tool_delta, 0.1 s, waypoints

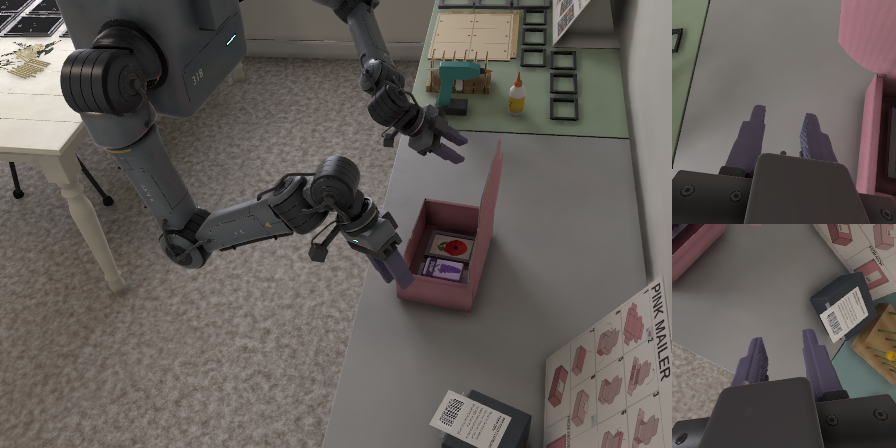R 15 892 804, 42 89 -18, 54 -41 -74, 36. L 176 976 1245, 72 69 7, -26 37 -89, 36. Base. Camera 1131, -7 68 73, 99 10 0

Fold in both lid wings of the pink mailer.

R510500500499501503500 L502498500498506511500 B500500500
